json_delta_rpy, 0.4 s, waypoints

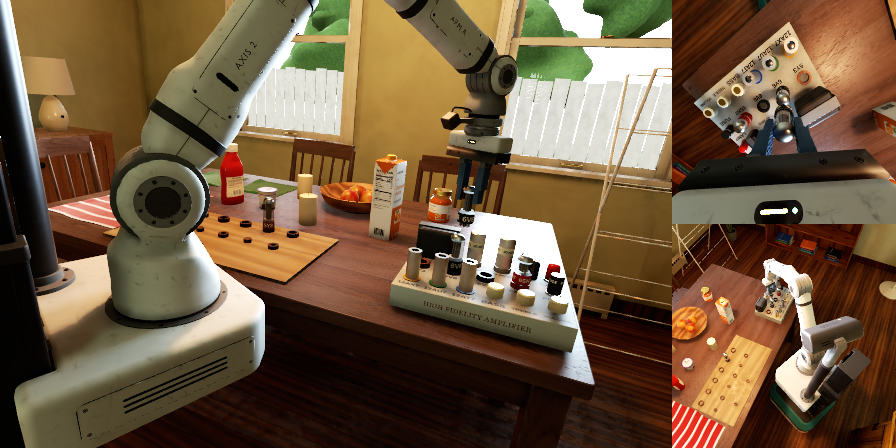R 601 -155 215, 0 1 -100, 10 99 1, 28. Base. Camera -117 -536 400, 65 69 -32, 74 -67 6

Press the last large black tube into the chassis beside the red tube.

{"arm": {"position": {"x": 13.1, "y": -56.4, "z": -48.6}, "rotation": {"roll": -0.3, "pitch": -0.1, "yaw": 0.0}, "grip": 0.01}, "base": {"forward": 0.2, "left": 0.1, "turn_left": 0.0}}
